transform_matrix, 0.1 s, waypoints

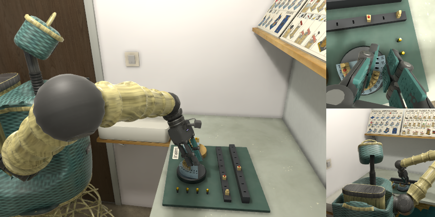R 648 -149 109, 39 -24 -89, -54 -84 -1, 19. Base. Camera 555 -885 646, -2 91 -40, 100 0 -4
matrix: 0.745 -0.539 0.393 0.648 -0.483 -0.842 -0.238 -0.149 0.460 -0.012 -0.888 0.109; gripper: 0.019
base: 0.000 0.000 0.000

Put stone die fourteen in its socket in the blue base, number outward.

matrix: 0.505 -0.820 0.268 0.719 -0.729 -0.572 -0.376 -0.149 0.462 -0.006 -0.887 0.121; gripper: 0.020
